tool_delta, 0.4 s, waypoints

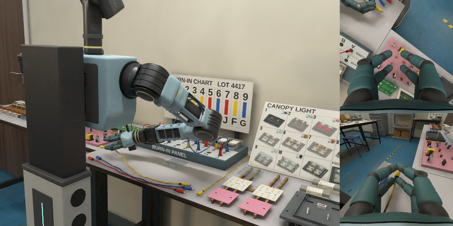R -260 438 1315, -93 30 24, 24 -2 97, 0, tips 19 -3 131, 19 6 133, -19 6 132, -19 -10 133. L -362 271 1507, 0 98 -21, -100 0 1, 16, tips 19 16 131, 19 -16 131, -19 -16 131, -19 16 131. Base. Camera 504, 1 22 98, 100 -3 0

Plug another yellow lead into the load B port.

R565553442539461479500t500511495i500481491m500483492r500518492 L499500500500500500499t500500500i500501500m500500500r500500500 B500500500
